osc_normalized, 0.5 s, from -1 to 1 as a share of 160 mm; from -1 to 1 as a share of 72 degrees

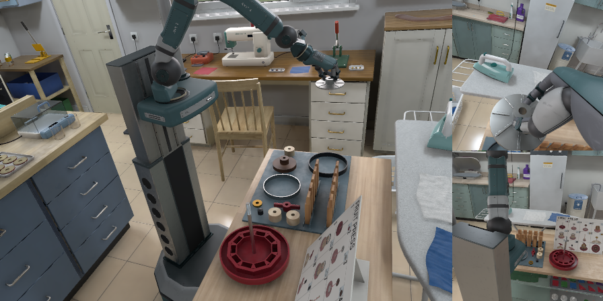R 565 335 1205, 1 47 -88, 100 -3 0, 14, tips 15 26 124, 15 66 125, 7 45 62. Base. Camera 1039 -834 1699, -57 63 -53, 79 59 -14

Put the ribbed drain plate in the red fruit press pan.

[0.289, -0.760, -0.183, 0.001, -0.002, -0.175, 1.00, 0.000, 0.000, 0.000, 0.000, 0.000, 0.000, 0.000, 0.000, 0.000, 0.000, 0.000, 0.000]
